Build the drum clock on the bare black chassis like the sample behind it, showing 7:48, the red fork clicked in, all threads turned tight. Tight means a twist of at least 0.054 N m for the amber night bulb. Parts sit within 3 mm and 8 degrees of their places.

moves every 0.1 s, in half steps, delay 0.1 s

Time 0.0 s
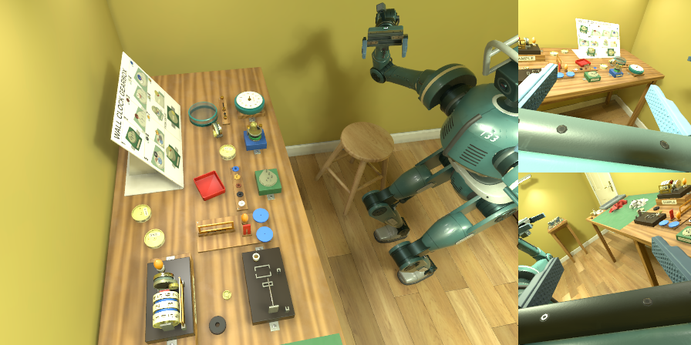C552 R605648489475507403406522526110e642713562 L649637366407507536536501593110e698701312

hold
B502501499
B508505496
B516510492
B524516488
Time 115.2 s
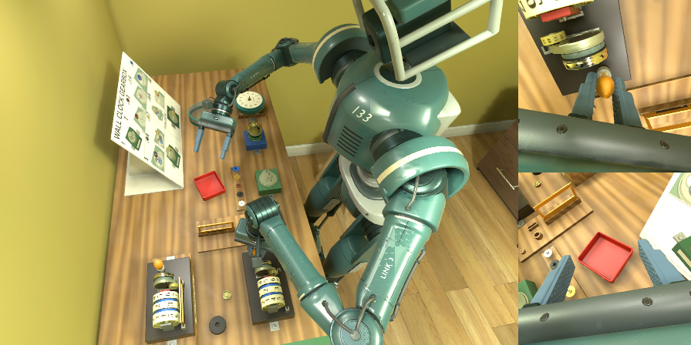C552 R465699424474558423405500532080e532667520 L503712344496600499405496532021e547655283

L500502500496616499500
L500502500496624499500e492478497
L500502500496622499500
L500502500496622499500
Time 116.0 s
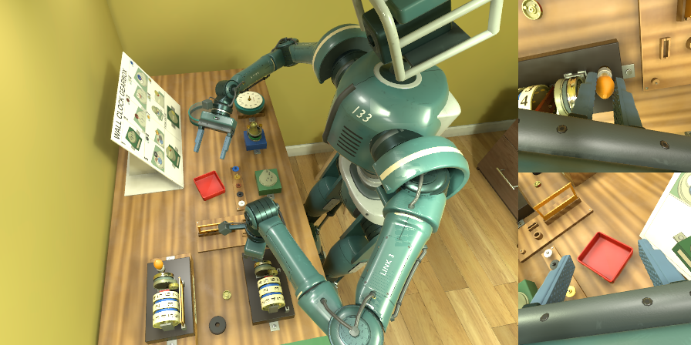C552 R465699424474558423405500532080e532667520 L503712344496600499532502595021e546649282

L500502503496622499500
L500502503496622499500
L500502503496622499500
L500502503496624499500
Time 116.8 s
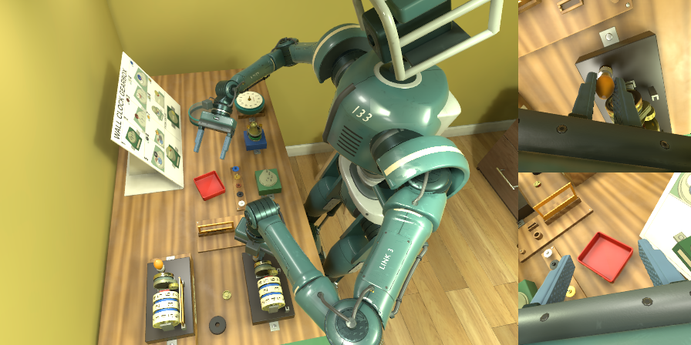C552 R465699424474558423405500532080e532667520 L503712344495600498587503451021e543642282

L503502502496622499500
L503502502494624498500
L504502501494624498500
L504502501494624498500e489478504
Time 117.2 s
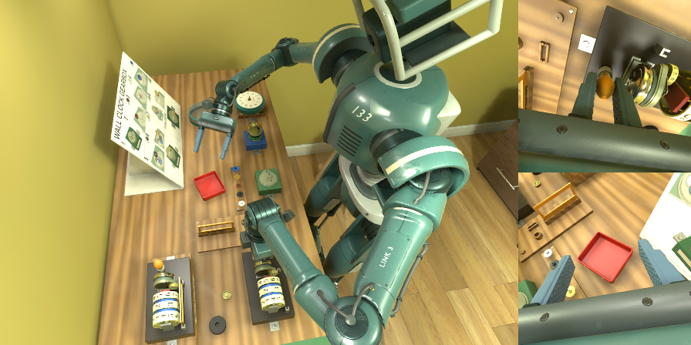C552 R465699424474558423405500532080e532667520 L503713344495600499520500402021e542640282

L504502501494622498500
L504502501494614498500
L504500501497574498500
L504500501498528499500
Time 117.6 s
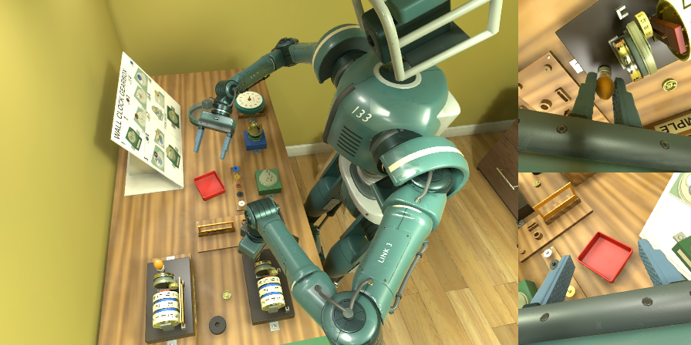C552 R464699424474558423405500532080e532667520 L503713344495600499439496421021e541636282

hold
hold
L503500500498500499506
hold
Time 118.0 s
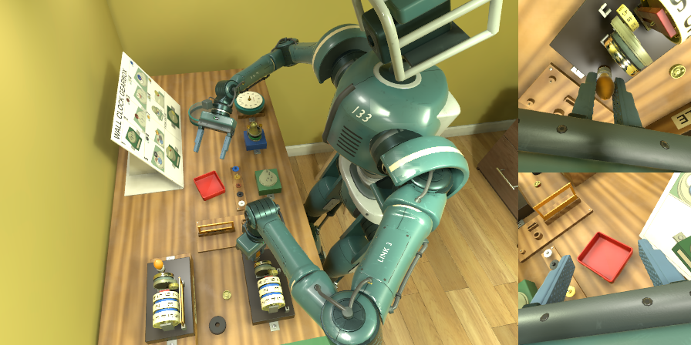C552 R464699424474558423405500532080e532667520 L503713344495600499429496430021e541636282

hold
hold
L500500500502474501500
L500500500504428501500
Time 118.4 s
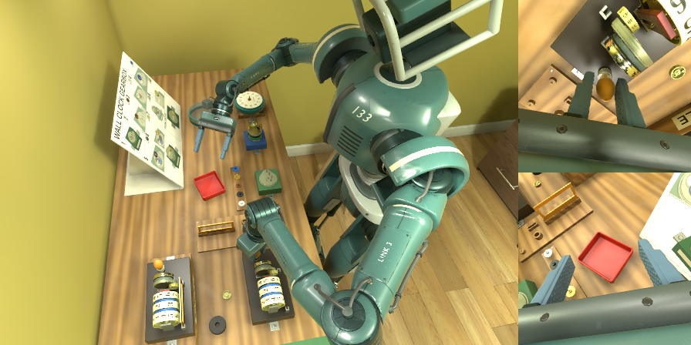C552 R465699424474558423405500532080e532667520 L503713344496600498429496430027e541636282

L500500500504392501500
L500500500503380500500
L499500502504378501500
L500500500504378501500e503508500
